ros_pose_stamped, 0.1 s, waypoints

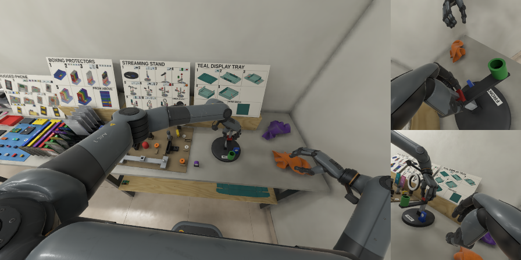R 430 -404 182, 32 50 -81, 82 28 49, 36, tips 17 20 124, 26 73 125, 6 73 125, -15 73 121. L 578 -140 132, 1 -2 -100, -1 100 -2, 24, tips 17 -24 124, 25 -65 125, 6 -65 125, -14 -43 56. Head 6 50. Camera 127 8 709, 64 7 -77, 10 -99 0
right_pose: {position: {x: 0.4298, y: -0.4044, z: 0.1823}, orientation: {x: -0.514, y: -0.800, z: -0.309, w: 0.001}}
right_gripper: {position: 0.0359}
right_thumb: {thumb_x: 0.0172, thumb_y: 0.0204, thumb_z: 0.1236}
right_index: {index_x: 0.0259, index_y: 0.0729, index_z: 0.1247}
right_middle: {middle_x: 0.0056, middle_y: 0.0726, middle_z: 0.1246}
right_ring: {ring_x: -0.0149, ring_y: 0.0732, ring_z: 0.1212}
left_pose: {position: {x: 0.5777, y: -0.1400, z: 0.1320}, orientation: {x: -0.006, y: 1.000, z: -0.008, w: 0.006}}
left_gripper: {position: 0.0237}
left_thumb: {thumb_x: 0.0166, thumb_y: -0.0244, thumb_z: 0.1235}
left_index: {index_x: 0.0251, index_y: -0.0647, index_z: 0.1250}
left_middle: {middle_x: 0.0056, middle_y: -0.0646, middle_z: 0.1247}
left_ring: {ring_x: -0.0136, ring_y: -0.0431, ring_z: 0.0559}
head: {pan: 0.102, tilt: 0.873}

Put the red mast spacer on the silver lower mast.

right_pose: {position: {x: 0.4301, y: -0.4035, z: 0.1833}, orientation: {x: -0.516, y: -0.800, z: -0.307, w: 0.000}}
right_gripper: {position: 0.0361}
right_thumb: {thumb_x: 0.0172, thumb_y: 0.0208, thumb_z: 0.1238}
right_index: {index_x: 0.0258, index_y: 0.0727, index_z: 0.1248}
right_middle: {middle_x: 0.0056, middle_y: 0.0728, middle_z: 0.1247}
right_ring: {ring_x: -0.0154, ring_y: 0.0731, ring_z: 0.1212}
left_pose: {position: {x: 0.5779, y: -0.1397, z: 0.1350}, orientation: {x: -0.006, y: 1.000, z: -0.008, w: 0.006}}
left_gripper: {position: 0.0288}
left_thumb: {thumb_x: 0.0165, thumb_y: -0.0223, thumb_z: 0.1235}
left_index: {index_x: 0.0251, index_y: -0.0677, index_z: 0.1250}
left_middle: {middle_x: 0.0056, middle_y: -0.0676, middle_z: 0.1247}
left_ring: {ring_x: -0.0134, ring_y: -0.0427, ring_z: 0.0563}
head: {pan: 0.096, tilt: 0.873}
